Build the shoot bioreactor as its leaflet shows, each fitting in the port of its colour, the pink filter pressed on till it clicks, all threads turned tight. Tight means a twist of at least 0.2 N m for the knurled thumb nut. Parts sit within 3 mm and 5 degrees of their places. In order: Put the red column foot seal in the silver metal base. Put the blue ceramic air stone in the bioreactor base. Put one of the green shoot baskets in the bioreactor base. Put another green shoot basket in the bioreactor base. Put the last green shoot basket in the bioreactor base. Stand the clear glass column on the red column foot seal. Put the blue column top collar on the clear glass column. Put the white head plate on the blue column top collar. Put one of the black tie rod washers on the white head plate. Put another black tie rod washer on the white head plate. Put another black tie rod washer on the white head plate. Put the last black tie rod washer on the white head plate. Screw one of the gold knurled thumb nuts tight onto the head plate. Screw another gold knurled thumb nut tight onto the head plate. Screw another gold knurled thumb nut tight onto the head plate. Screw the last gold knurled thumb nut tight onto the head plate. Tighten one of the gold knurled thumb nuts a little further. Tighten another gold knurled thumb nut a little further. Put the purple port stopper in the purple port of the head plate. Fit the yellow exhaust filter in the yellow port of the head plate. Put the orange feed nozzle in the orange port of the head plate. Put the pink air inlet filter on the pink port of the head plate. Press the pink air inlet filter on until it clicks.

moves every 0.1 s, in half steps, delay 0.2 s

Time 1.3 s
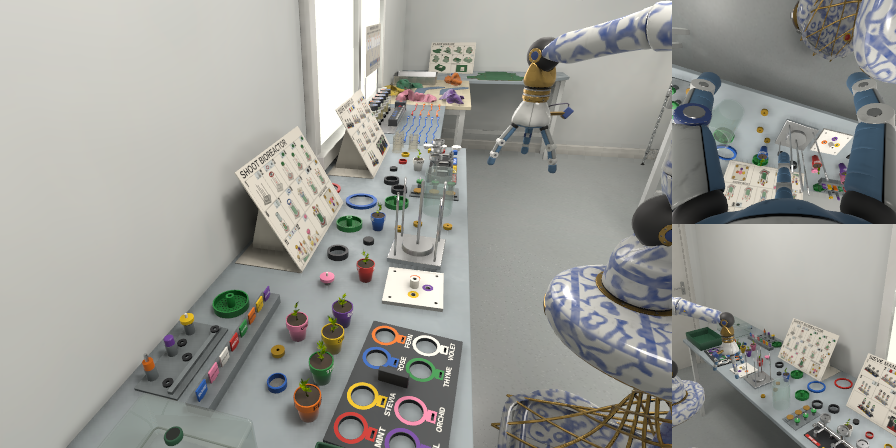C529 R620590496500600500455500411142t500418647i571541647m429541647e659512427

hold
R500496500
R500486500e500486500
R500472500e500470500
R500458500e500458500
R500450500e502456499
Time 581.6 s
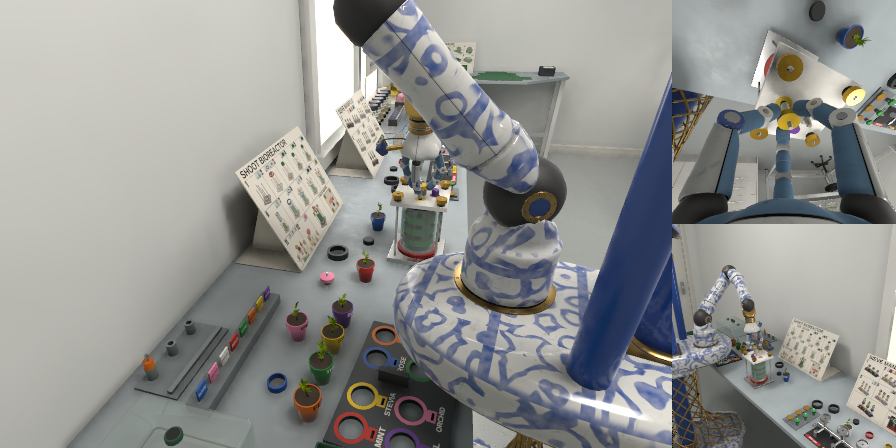C529 R549596470509598518541480589022t500487646i518510646m479511646e510500394

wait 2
R501504502499498498500
R503506501
R503506501
R500506500
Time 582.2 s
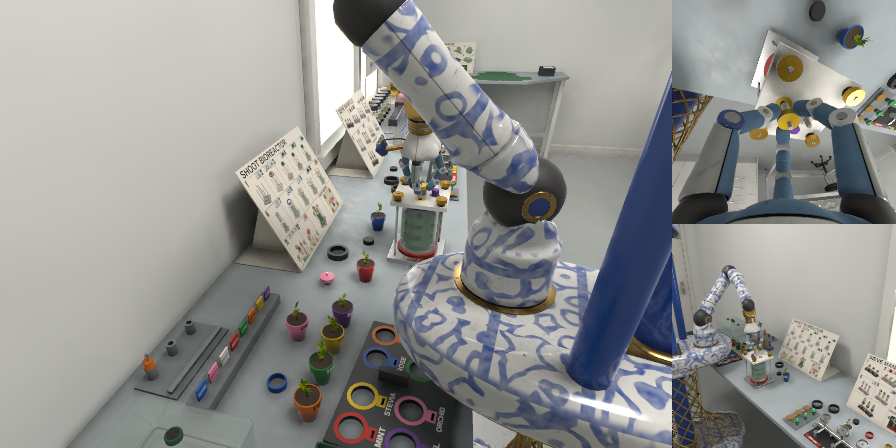C529 R549596470509598518540480589022t500487646i518510646m479511646e510500394

R500506500
R500506500
R500506500
R500506500e494506501
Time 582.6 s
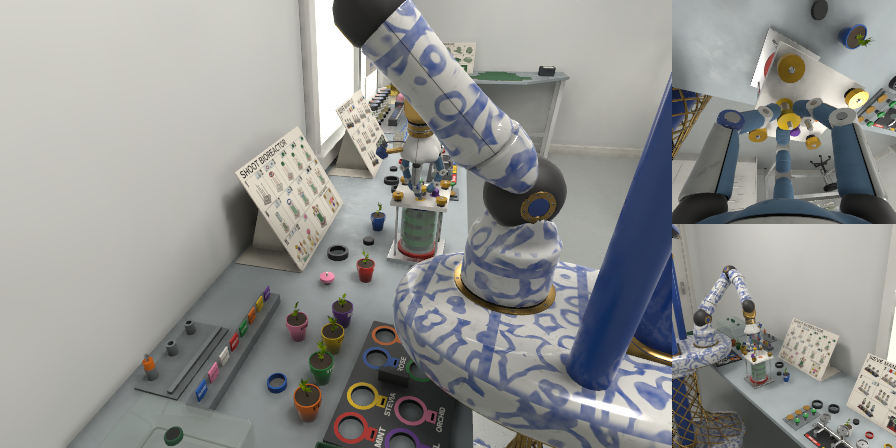C529 R549598471509598517540480590022t500487646i518510646m479511646e510500395

R500506500t499506498i493495497m510495496
R500506500
R500506500
R500508500
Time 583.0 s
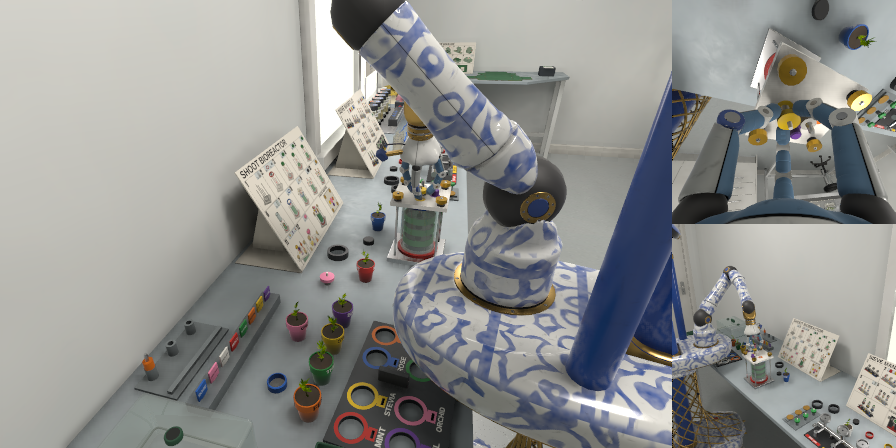C529 R549599471509598518540480590022t500487646i518510646m479511646e509501396

R500508500
R500506500
R500506500
R500506500
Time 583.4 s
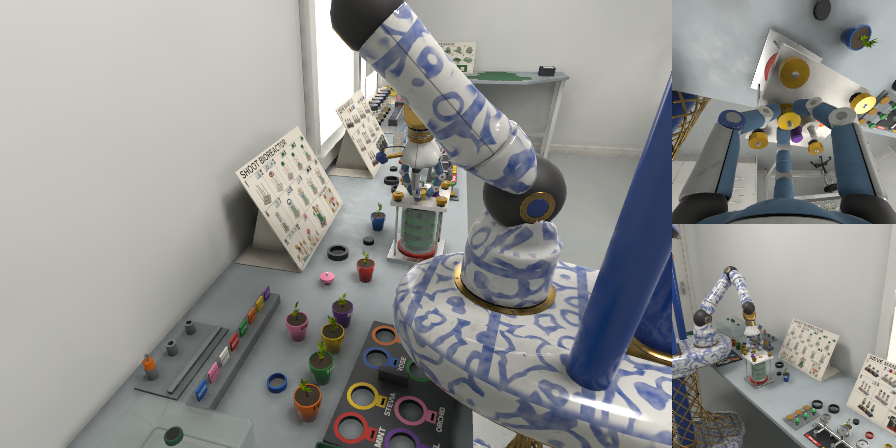C529 R549601470509598517540480590022t500487646i518509646m480511646e509501397

R500506500
R500500500
hold
hold
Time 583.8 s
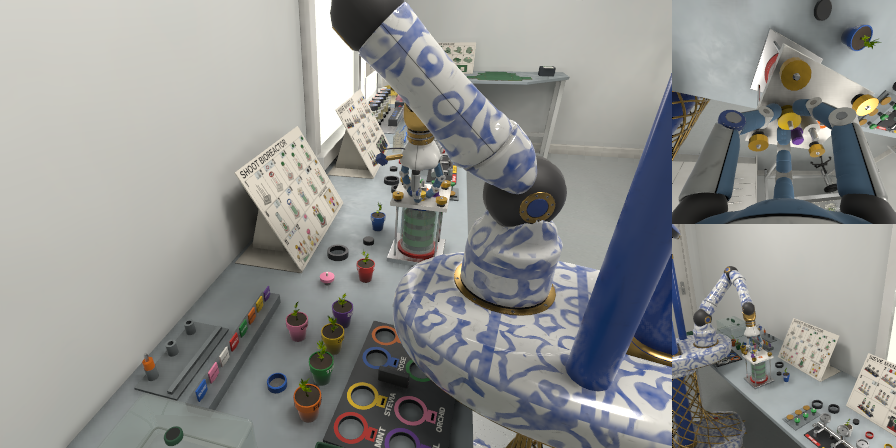C529 R549601470509598517540480590021t500488646i518509646m480511646e509501397

Rt499505497i492497497m509493496
hold
hold
hold
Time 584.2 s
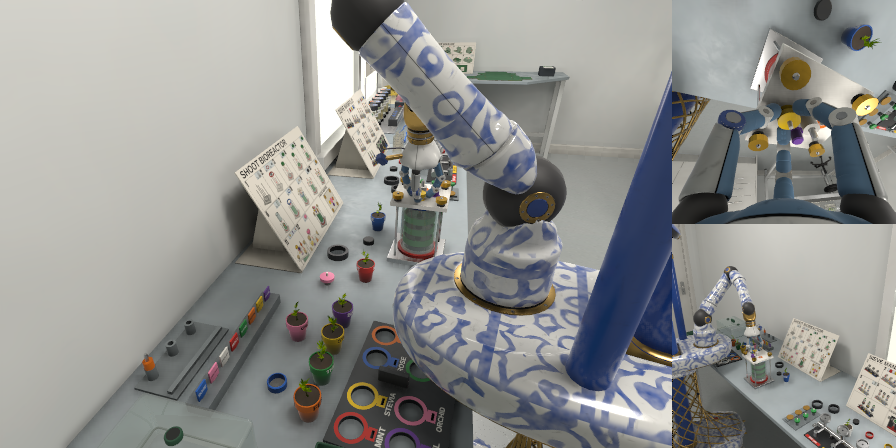C529 R549601470509598517540480590022t500487646i518510646m480511646e509501397

hold
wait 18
Rt499505498i494497498m508496497
Rt500502499i498499499m503498499
Rt500499500i501500500m499500500
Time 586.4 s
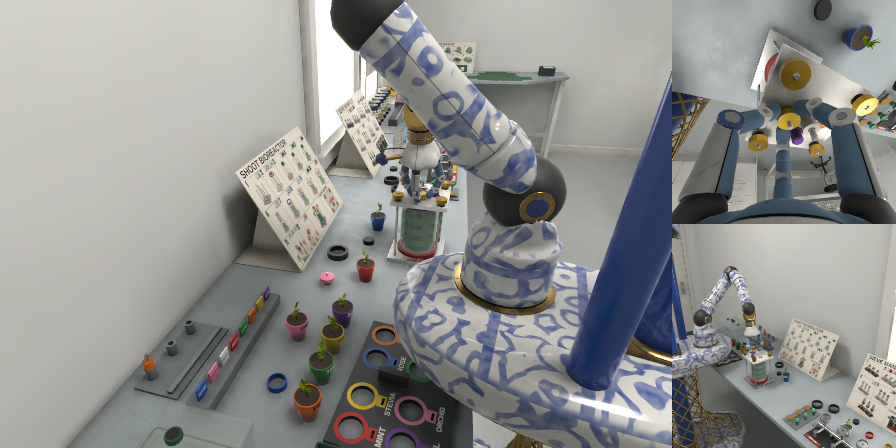C529 R549601470509598517540480590022t500487646i518510646m479510646e509501397

Ri501501500m499500500
Rt500498500i501501500m498501500
Rt500497500i502501500
Rt500492501i504502500m496502500
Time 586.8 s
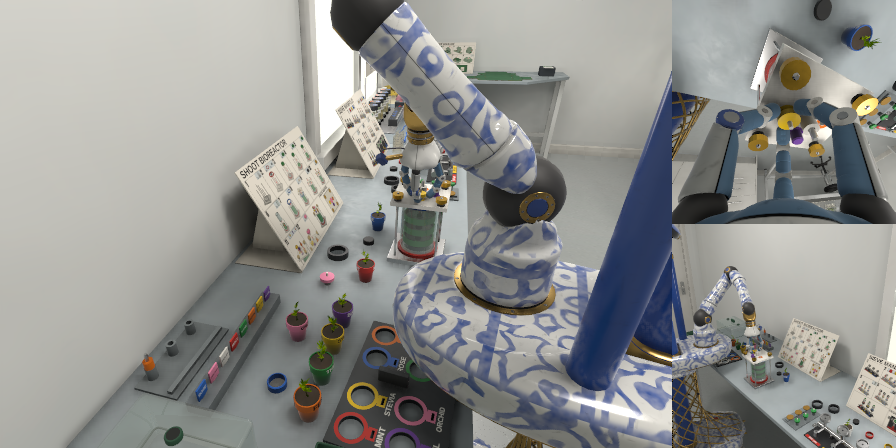C529 R549601470509598517540480590025t500486646i520511646m478511646e509501397

Rt500487501i504502500m496503500
Rt500486501i502502500m498502500
Rt500487501i500501500m501501500
Rt500489502i499500500m503499500
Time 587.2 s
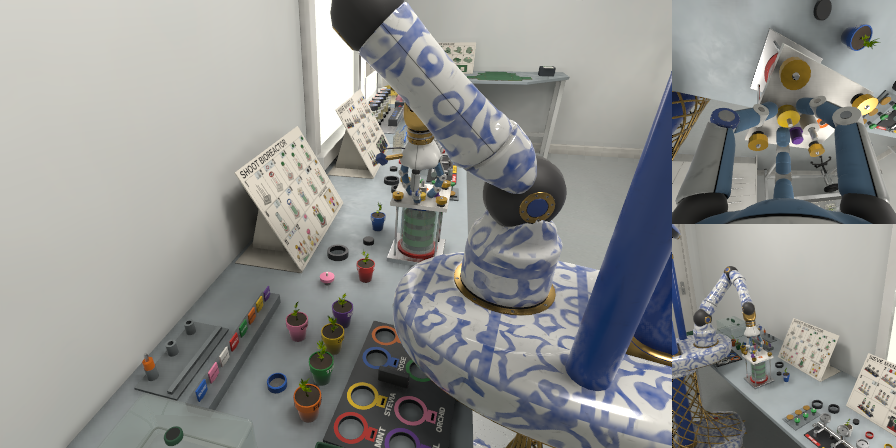C529 R549601470509598518540480590033t500481645i523512646m475513646e509501397

Rt500491502m503499500
hold
Rt500493503
Rt500493503
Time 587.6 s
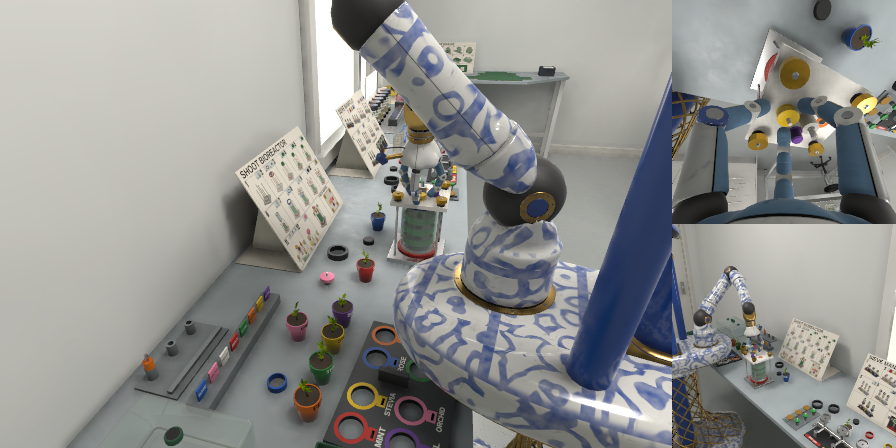C529 R549601471509598517540480590037t500474645i523513646m476513646e509501397

hold
Rt500493503
hold
Rt500493503
Rt500493503
hold
Rt500493503
Rt500493503
hold
Rt500493503
hold
hold
Rt500493503
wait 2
Rt500493502
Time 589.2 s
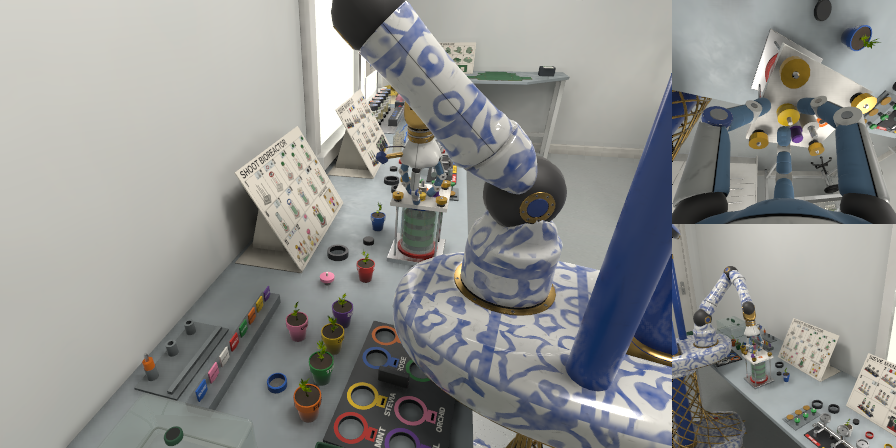C529 R549600470509598517540481590036t500474647i522513646m477513646e509501397

hold
hold
hold
hold
Rt500493502
hold
hold
hold
hold
Rt500494501
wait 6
Rt500495502
hold
hold
hold
hold
hold
Rt500495503
Rt500496503
hold
R501488502
R501460502t500498501
R483436489502494499500t500505499i498499500m502499500
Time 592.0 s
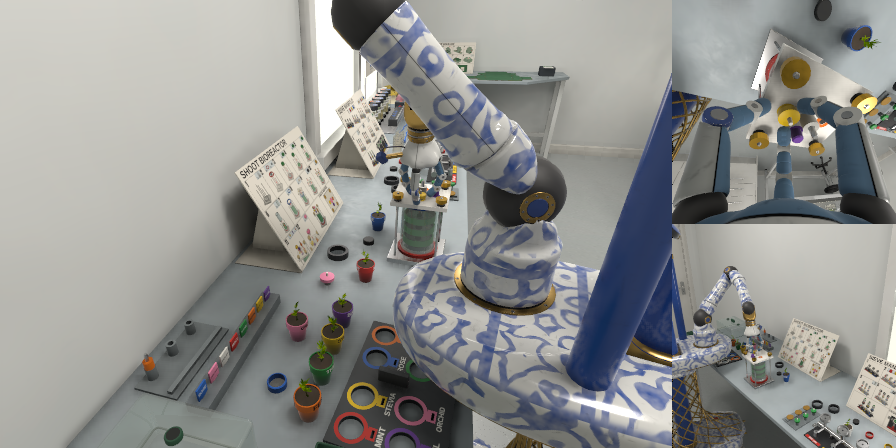C529 R549600470509598517540481590036t500474647i522513646m477513646e509501396

R456426469499486498500t500510496i494497498m506496498e496498421
R429448452497476495500t500503498i499499500m502499500
R406486440495468496500
R396514434495464496500t500497501
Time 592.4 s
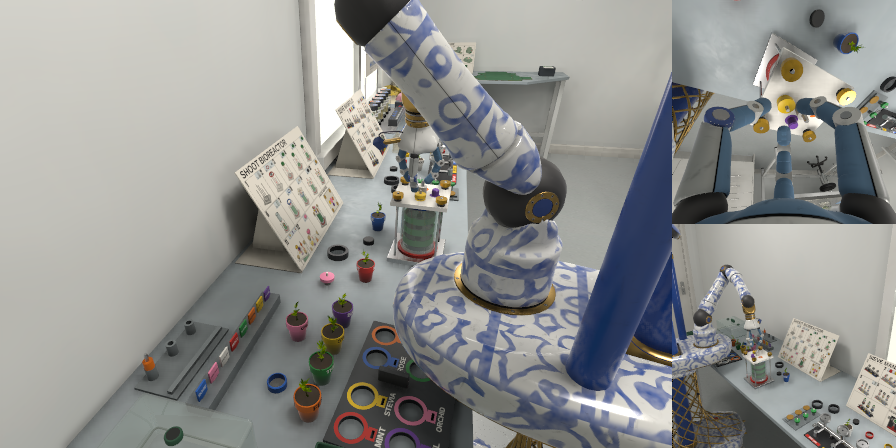C529 R544588467508598518534481592029t500478646i519511646m480511646e509500382

R395526432494464497500
R397530431494464497500e502520428
R397532431495464498500e503520435
R396532429495464498500e507518442
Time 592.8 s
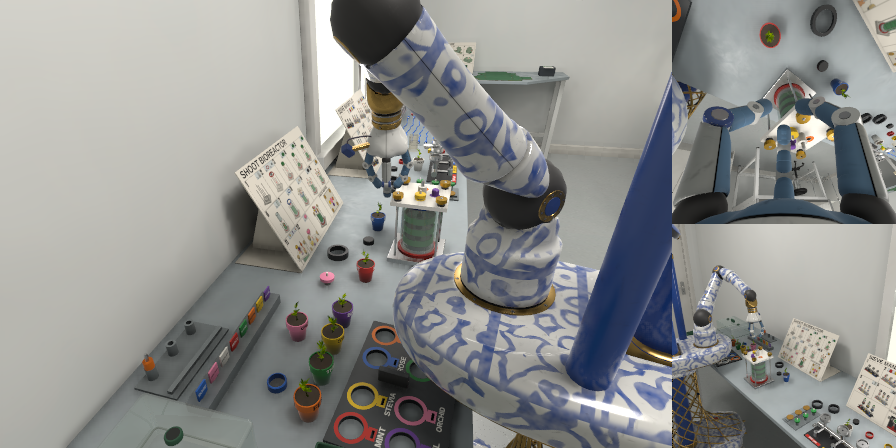C529 R523590453508598517509483598032t500476647i521512646m480512646e509504365

R397532431495462498500e507516451
R395532432495462498500
R395532432495464498500
R397532431496464500500
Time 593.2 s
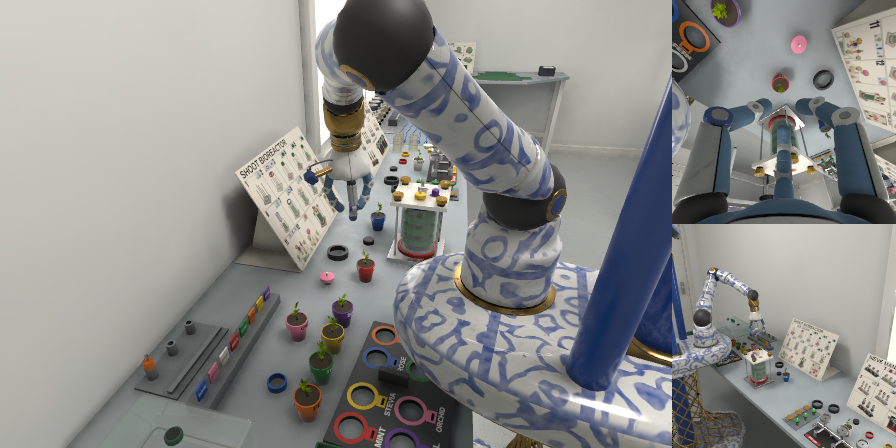C529 R501597440506599516483486597032t500476647i521512646m480512646e510508353

R397532431496464500500e495522473
R397532431497462499500e489528476
R395532432496462497500e486530483
R397532431495462498500e484530488
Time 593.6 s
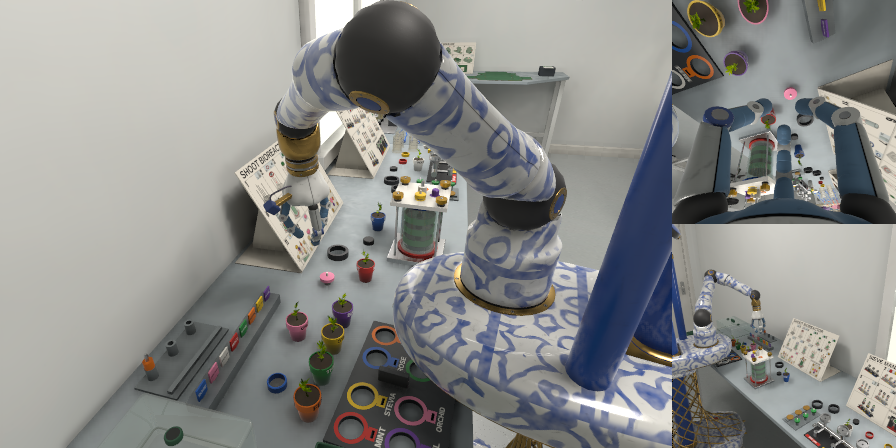C529 R480603426504599515459488590032t500476647i521512646m480512646e509513347

R397532431496464500500e482532492
R397532431496464500500e479534495
R398532433496464500500e475538500
R398532433496462500500e473540505
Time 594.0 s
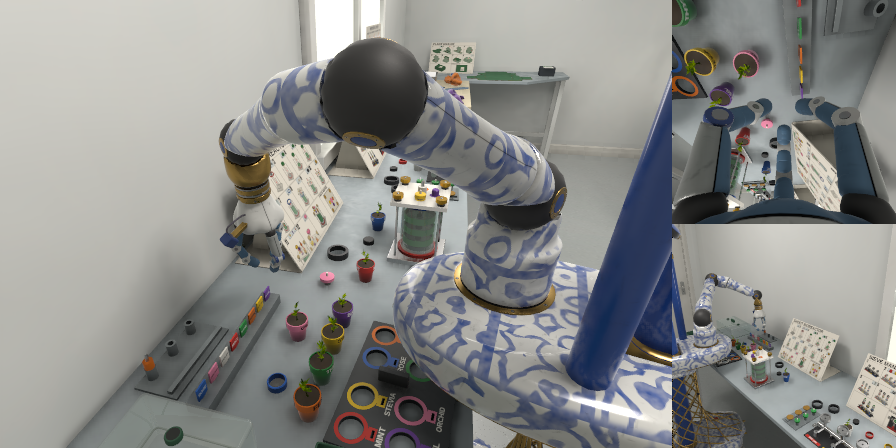C529 R458610412503599514436491577032t500476647i521512646m480512646e505520345

R398532433496462500500e471544509
R396532434498462501500
R398532433498464501500
R398532434496464502500
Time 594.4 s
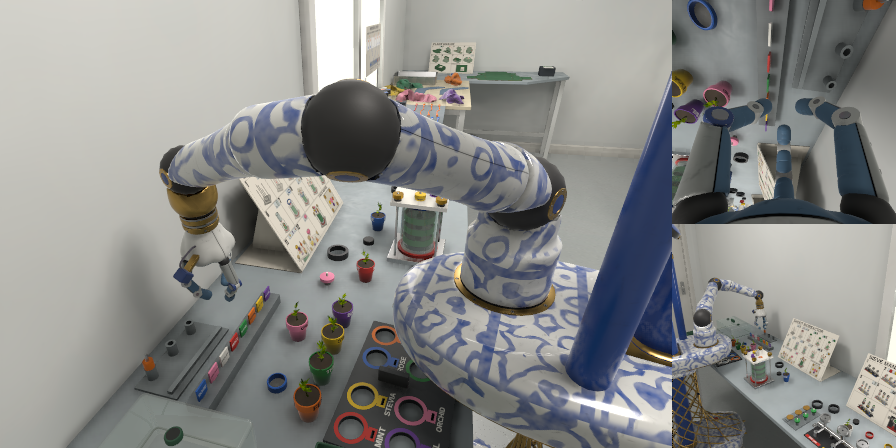C529 R437616398501599512418494557032t500476647i521512646m480512646e499530346

R402530437496466500500
R418530449496470502500
R441530463498478501500
R466522480499488503500
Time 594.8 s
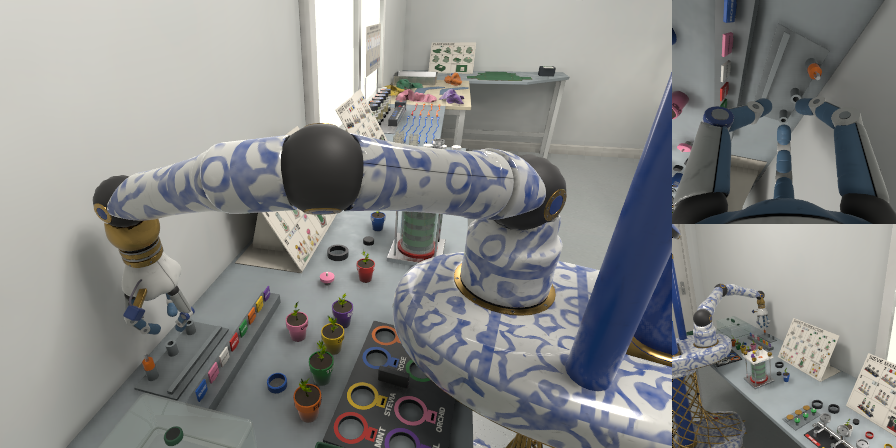C529 R419621386500599512408495538032t500476647i521512646m480512646e493539352

R485512492
R497502499496498502500
R500500500
hold
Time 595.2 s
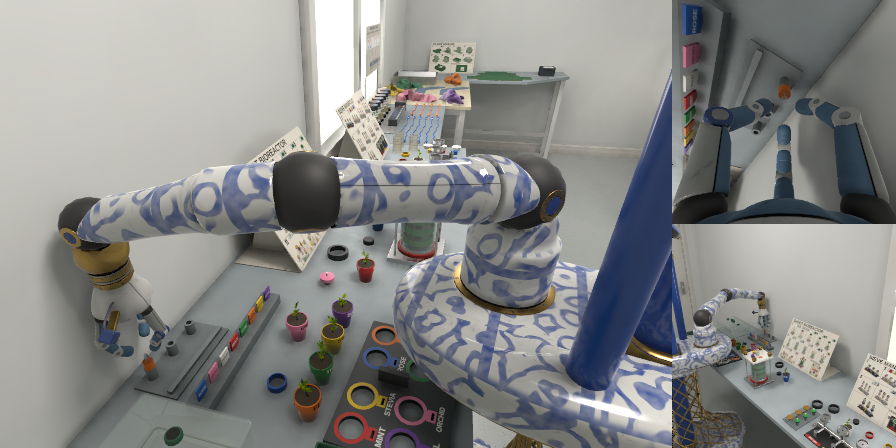C529 R410626381498599511404495528032t500476647i521512646m480512646e489547356

hold
R500510500e500512496
R501528497501500502500
R500542496
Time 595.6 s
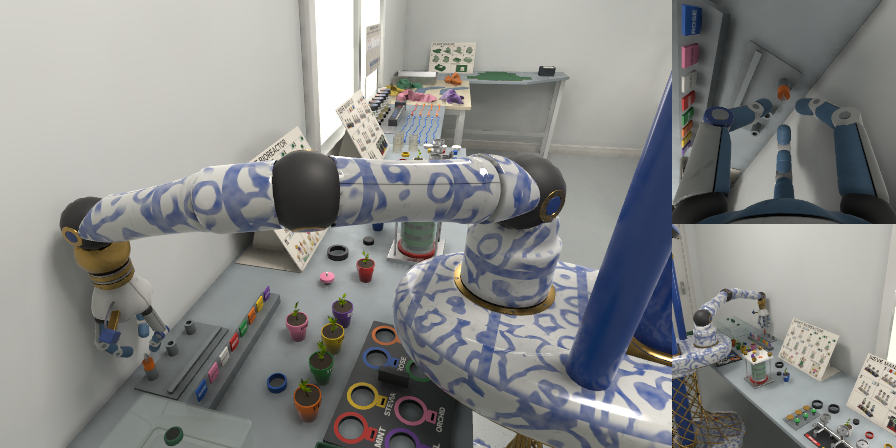C529 R410626381498599510404495528032t500476647i521512646m480512646e489547356

R501544497
R500538500
R500528500
R500518500
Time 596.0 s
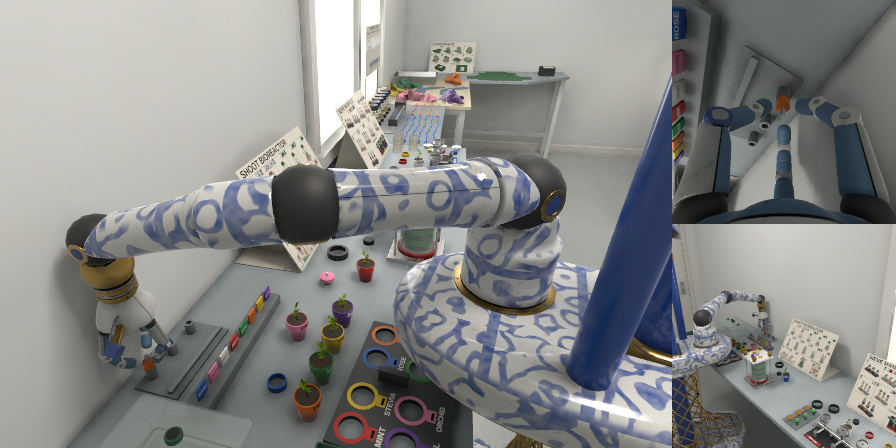C529 R410635380497599511404494528032t500476647i521512646m480512646e488552356

hold
hold
Rt500501500
Rt500505500i496498500m504498500
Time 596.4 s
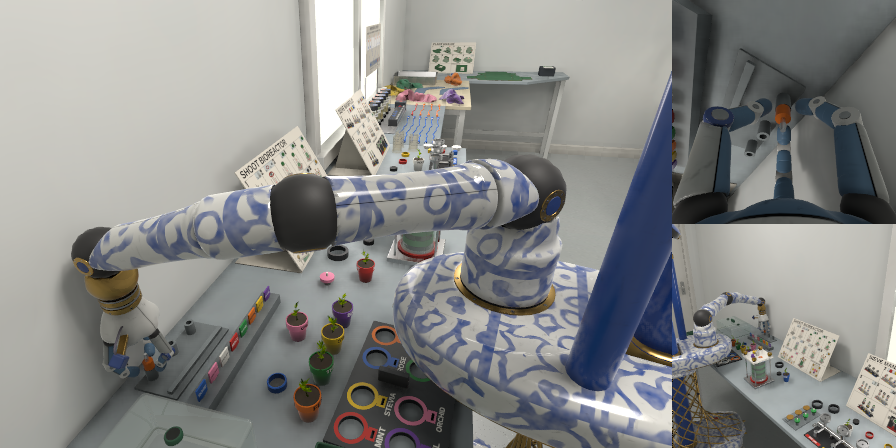C529 R410638380497599511404494528032t500476647i521512646m480512646e488553356

hold
Rt500505500m504498500
Rt500505500i496498500m504498500
Rt500505500i496498500m504498500
Rt500505500m504498500
